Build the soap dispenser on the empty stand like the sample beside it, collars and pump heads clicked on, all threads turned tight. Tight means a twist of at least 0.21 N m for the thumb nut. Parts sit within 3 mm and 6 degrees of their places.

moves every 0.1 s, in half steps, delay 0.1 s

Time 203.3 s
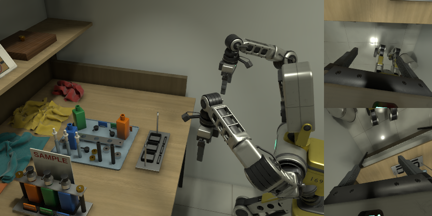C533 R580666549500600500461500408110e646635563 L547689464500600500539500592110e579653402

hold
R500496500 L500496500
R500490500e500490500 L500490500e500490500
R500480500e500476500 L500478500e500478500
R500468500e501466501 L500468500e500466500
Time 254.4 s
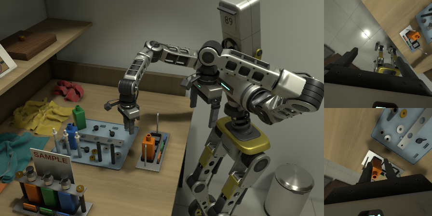C533 R463703501501600500470500595030e493636567 L537637446500600500459500591110e604601426

R425556485500582503500
R445546488500562503500
R463536492499540501500
R482524496499520501500
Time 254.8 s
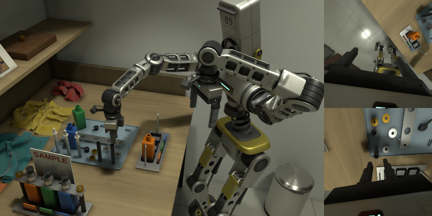C533 R453711499501600500509500600030e494645557 L537637446500600500459500591110e604601426

R493512499
hold
R500502500
hold
hold
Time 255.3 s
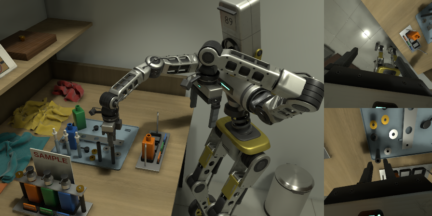C533 R452713499500600500512500599030e494646556 L537637446500600500459500591110e604601426

hold
R500506500
R497516500
R497528500501502499500
R499536499
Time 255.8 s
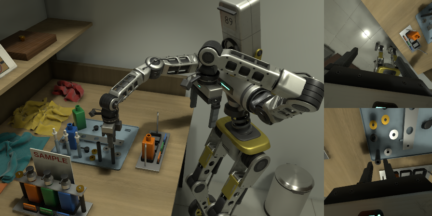C533 R452716499500600500513500599030e495648555 L537637446500600500459500591110e604601426

R501530499
R500516500
hold
R500502500
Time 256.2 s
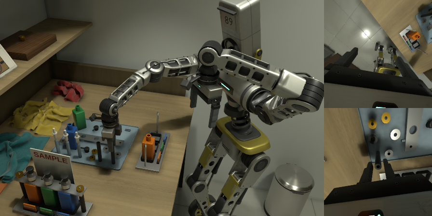C533 R452721499501600500513500599030e495651554 L537637446500600500459500591110e604601426

R500502500500500500482
hold
R500500500
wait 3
R500488500
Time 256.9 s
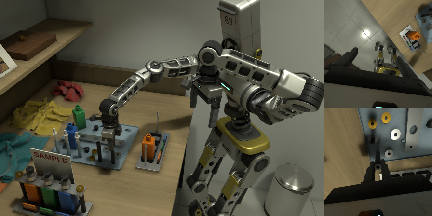C533 R452721499501600500513500599017e495651554 L537637446500600500459500591110e604601426

R500472500
R503452500
R510434499
R524418496
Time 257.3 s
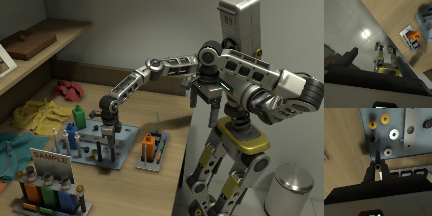C533 R452713499500600500513500599017e495645556 L537637446500600500459500591110e604601426

R542412494
R562416491
R579424488e509434525
R592432487
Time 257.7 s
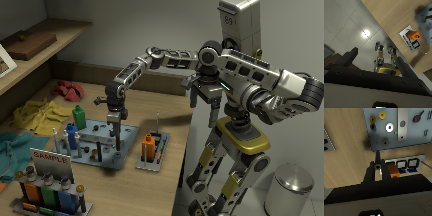C533 R466693497500600500513500599017e495631562 L537637446500600500459500591110e604601426

R595440487
R586454487
R573470488
R554486491
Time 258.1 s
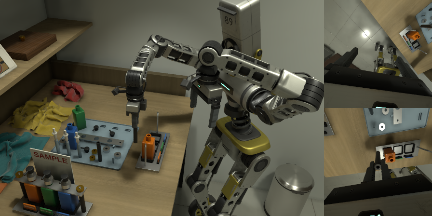C533 R483683494500600500513500599017e498622565 L537637446500600500459500591110e604601426

R535496496
R518504498
R507506499
hold
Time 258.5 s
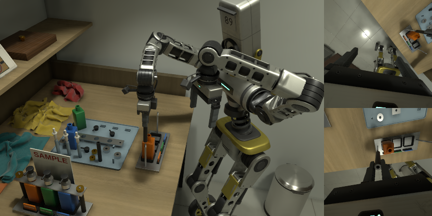C533 R490682494501600500513500599017e498621565 L537637446500600500459500591110e604601426

R499502499
hold
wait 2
R500502500
R499508499500500503500
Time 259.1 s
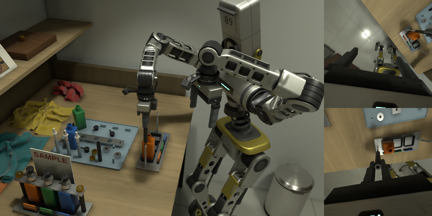C533 R489683493501600500513500599017e498621564 L537637446500600500459500591110e604601426

R499512499
R500512500
R500510500
R500510500
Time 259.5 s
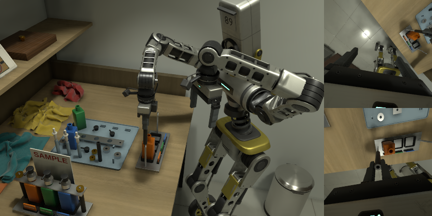C533 R489686493500600500513500599017e498622564 L537637446500600500459500591110e604601426

R499512501
R499512501
R499510501
R500510500
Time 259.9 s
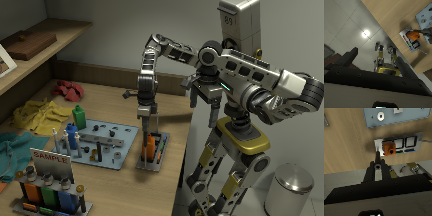C533 R489688493500600500513500599017e497623564 L537637446500600500459500591110e604601426

R500512500
R500512500
R500512500
R500510500
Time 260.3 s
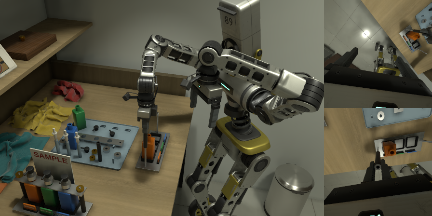C533 R489690493500600500513500599017e497624564 L537637446500600500459500591110e604601426

R500500500
hold
hold
hold
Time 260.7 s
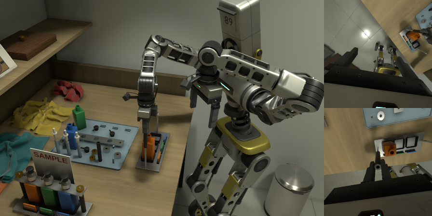C533 R489690493499600500513500599017e497624564 L537637446500600500459500591110e604601426

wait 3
R497500503
R497500506
R497500503500500500500
R499500496
R497500492
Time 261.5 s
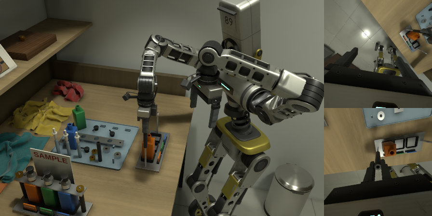C533 R489690493500600500513500599017e497624564 L537637446500600500459500591110e604601426

hold
R494500500
R494500503
R500500503
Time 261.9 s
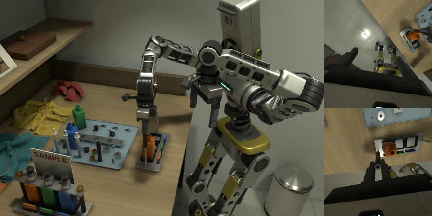C533 R489690493500600500513500599017e497625564 L537637446500600500459500591110e604601426

R507500501
R508500500
R506502503
R500502506500500497500
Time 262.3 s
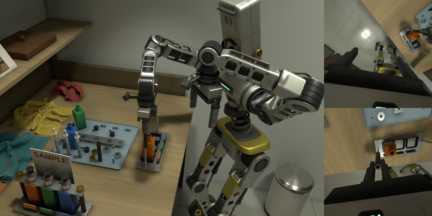C533 R489690493499600500513500599017e497624564 L537637446500600500459500591110e604601426

R497500503
R497500497
R499500490
R499502493
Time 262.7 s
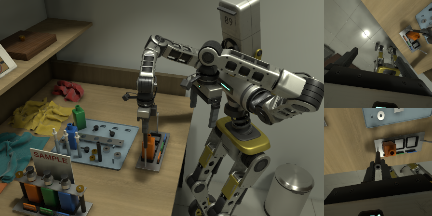C533 R489690493500600500513500599017e497625564 L537637446500600500459500591110e604601426

R500502500
R500504503
R500506503
hold
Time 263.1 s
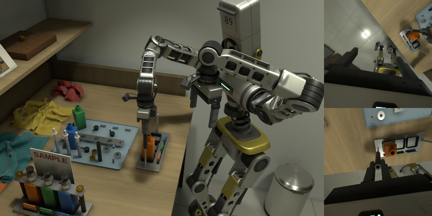C533 R489691493500600500513500599017e497625564 L537637446500600500459500591110e604601426

R500502500
hold
hold
R500524500
R500552500
